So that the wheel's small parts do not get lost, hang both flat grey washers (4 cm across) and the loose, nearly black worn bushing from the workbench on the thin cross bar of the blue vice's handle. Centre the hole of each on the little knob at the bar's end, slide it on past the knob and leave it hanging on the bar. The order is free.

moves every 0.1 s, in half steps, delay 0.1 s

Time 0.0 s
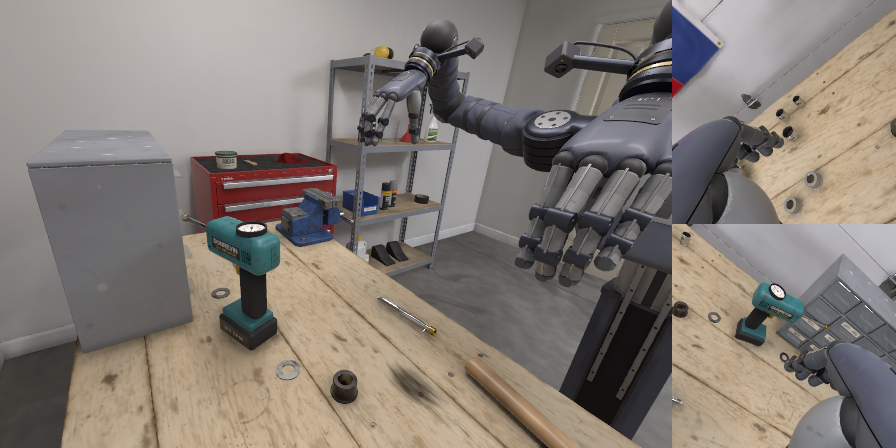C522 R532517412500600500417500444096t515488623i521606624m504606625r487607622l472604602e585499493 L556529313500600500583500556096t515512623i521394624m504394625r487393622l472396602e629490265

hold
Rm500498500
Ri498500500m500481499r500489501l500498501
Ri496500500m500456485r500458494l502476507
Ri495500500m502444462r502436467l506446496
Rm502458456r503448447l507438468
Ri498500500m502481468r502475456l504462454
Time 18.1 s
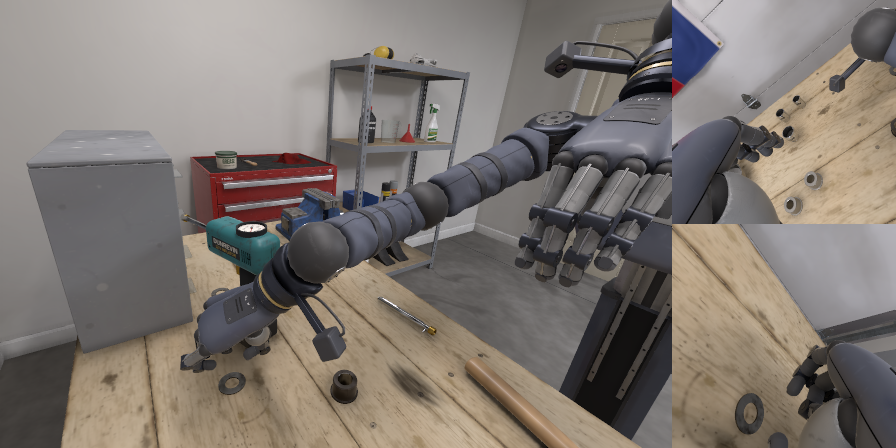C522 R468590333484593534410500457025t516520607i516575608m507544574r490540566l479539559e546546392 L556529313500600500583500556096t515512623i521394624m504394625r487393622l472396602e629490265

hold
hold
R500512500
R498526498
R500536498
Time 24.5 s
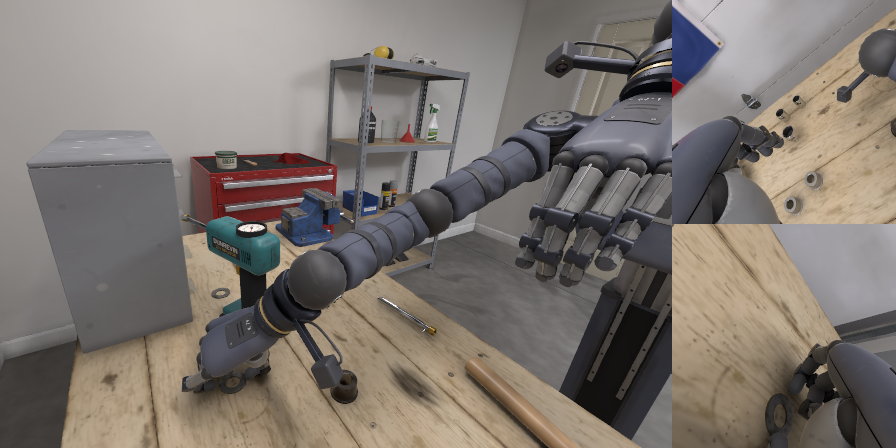C522 R468599333483593534410499457022t516522607i517573607m507544574r490540566l479539560e548549390 L556529313500600500583500556096t515512623i521394624m504394625r487393622l472396602e629490265

Ri500495501
Rt500501500i500495501
Rt500503500i500495501
Rt500502500i500498500
Rt500502499i500498499m500500499l500500499
Rt500503498i501496498m500500497r500500497l500500497
R500498502l501500497
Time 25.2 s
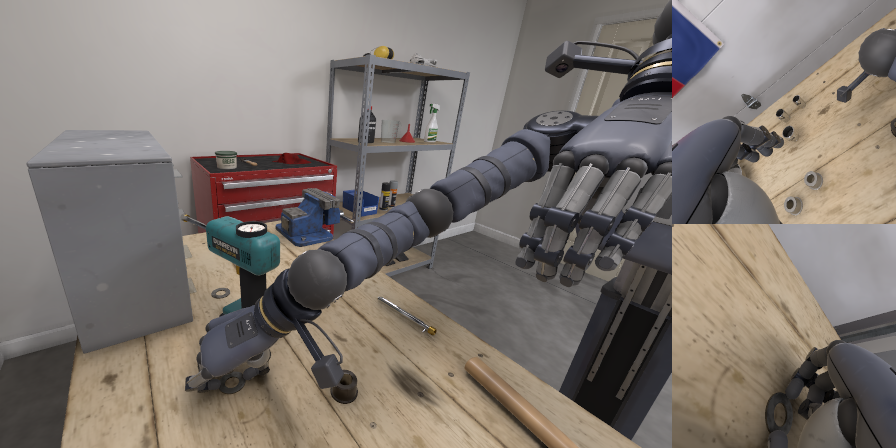C522 R468599333483593533410499457018t517523607i517569608m507544574r490540566l479539560e548549390 L556529313500600500583500556096t515512623i521394624m504394625r487393622l472396602e629490265

R500488502t500504499i501494499m500500497r500500497
R500478500t500503499i501495499m500500497r500500497l501501498
R500470500m500500497r500500497l500500498
R500462500t500502500i500498500m500500497l500500498
R500460500t501503501i500496501m499500505r500500505l500499504
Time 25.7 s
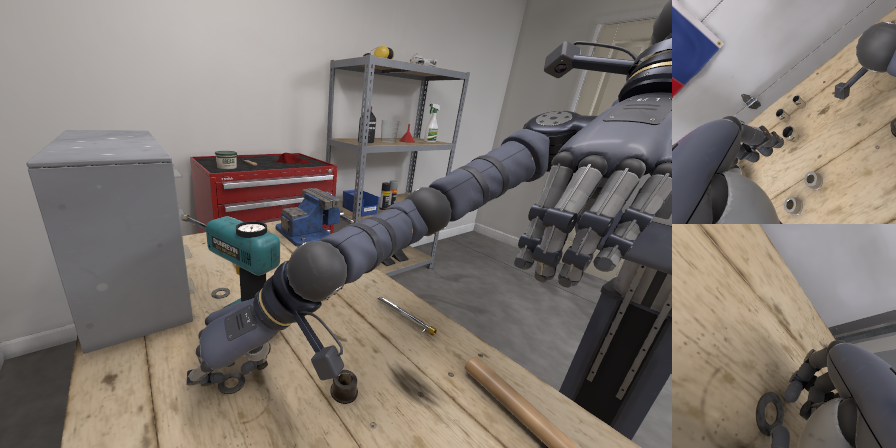C522 R468595333484593534410500457013t517526606i518564607m507544569r490540561l479540555e548548391 L556529313500600500583500556096t515512623i521394624m504394625r487393622l472396602e629490265

R502474500t501504501
Rt500504501i500496501
Rt500504500i501495500m500500502
R500500500t500504500i501495500
Ri501495500
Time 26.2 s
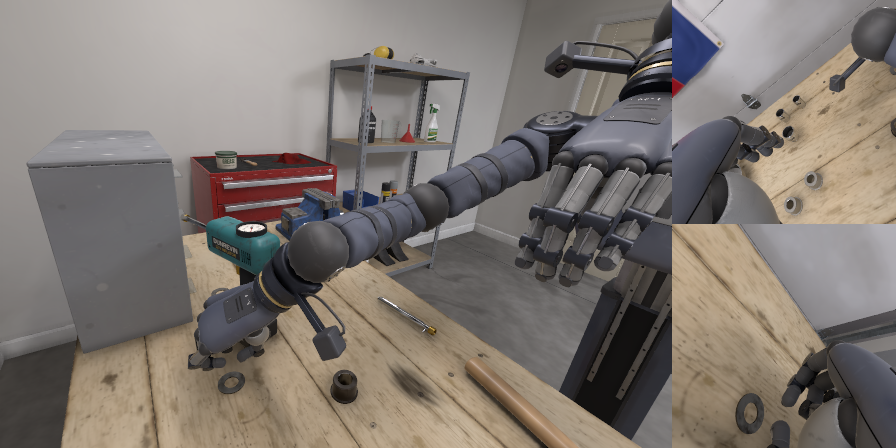C522 R468590333484593534410500457004t517532607i519558608m506543574r490540566l479539559e547547392 L556529313500600500583500556096t515512623i521394624m504394625r487393622l472396602e629490265

Rt500498500i499505500
Rt499488501i497516500
Rt497483500i497521499
hold
Rt499493499
